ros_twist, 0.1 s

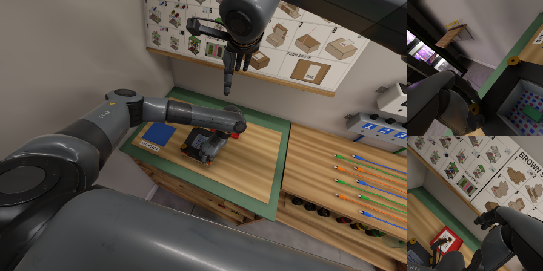R 502 47 454, 0 0 -100, 100 0 0, 96, tips 17 -13 122, 29 106 123, 6 107 125, -18 107 121. L 416 81 101, -1 0 -100, 89 -46 -1, 18, tips 17 -31 123, 25 -64 124, 6 -66 124, -14 -43 56. Base. Head 16 56. Camera 118 18 713, 54 15 -83, 28 -96 0

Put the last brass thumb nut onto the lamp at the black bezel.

right_twist: {linear: {x: 0.000, y: 0.000, z: 0.000}, angular: {x: 0.00, y: 0.00, z: 0.00}}
right_gripper: {position: 0.096}
right_thumb: {thumb_x: 0.000, thumb_y: 0.000, thumb_z: 0.000}
right_index: {index_x: 0.000, index_y: 0.000, index_z: 0.000}
right_middle: {middle_x: 0.000, middle_y: 0.000, middle_z: 0.000}
right_ring: {ring_x: 0.000, ring_y: 0.000, ring_z: 0.000}
left_twist: {linear: {x: 0.000, y: 0.000, z: 0.000}, angular: {x: 0.00, y: 0.00, z: 0.00}}
left_gripper: {position: 0.003}
left_thumb: {thumb_x: -0.002, thumb_y: 0.016, thumb_z: 0.006}
left_index: {index_x: 0.008, index_y: -0.020, index_z: 0.009}
left_middle: {middle_x: 0.000, middle_y: -0.011, middle_z: 0.005}
left_ring: {ring_x: 0.000, ring_y: 0.000, ring_z: 0.000}
cmd_vel: {linear: {x: 0.000, y: 0.000}, angular: {z: 0.00}}
head: {pan: 0.00, tilt: 0.00}
